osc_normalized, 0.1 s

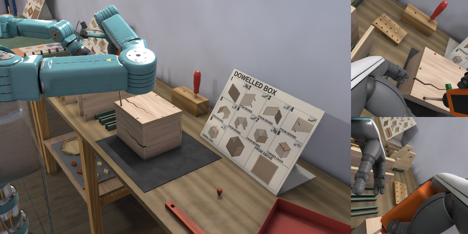R 476 -52 305, 2 3 -100, 80 60 3, 33, tips 27 21 124, 20 72 125, 4 68 123. L 458 28 254, -10 -89 -44, -71 -24 66, 96, tips 15 12 123, 21 -106 124, 4 -106 125. Base. Camera -186 -1031 739, 61 63 -48, 72 -69 1

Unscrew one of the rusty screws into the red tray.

[0.000, 0.000, 0.000, 0.000, 0.000, 0.000, 0.63, 0.000, 0.000, 0.000, 0.000, 0.000, 0.000, 0.000, 0.000, 0.000, 0.000, 0.000, 0.000, 0.000, 0.000, 0.000, -1.00, 0.000, 0.000, 0.000, 0.000, 0.000, 0.000, 0.000, 0.000, 0.000, 0.000, 0.000, 0.000]
